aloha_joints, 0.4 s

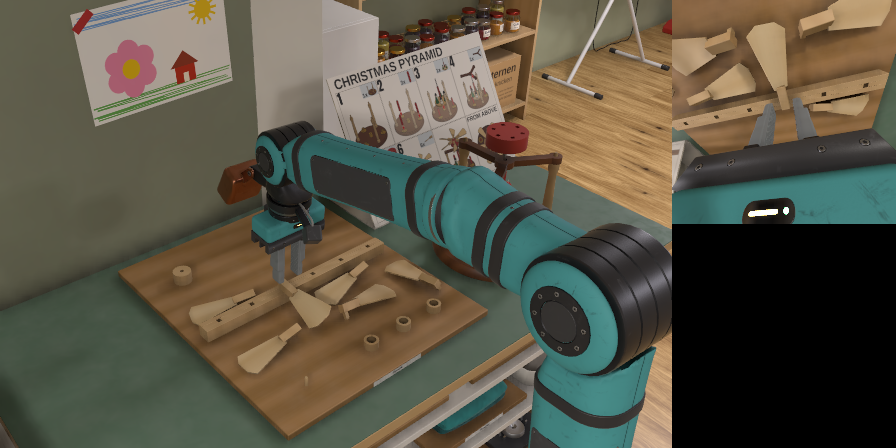R joints 23 -2 106 1 72 -5, 599 -228 80, 8 -2 -100, 32 95 0, 26. Camera -6 620 848, 43 -72 -55, -86 -52 0
[0.405, -0.043, 1.844, 0.010, 1.257, -0.081, 0.24]

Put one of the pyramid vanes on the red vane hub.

[0.407, -0.041, 1.871, 0.014, 1.216, -0.093, 0.24]
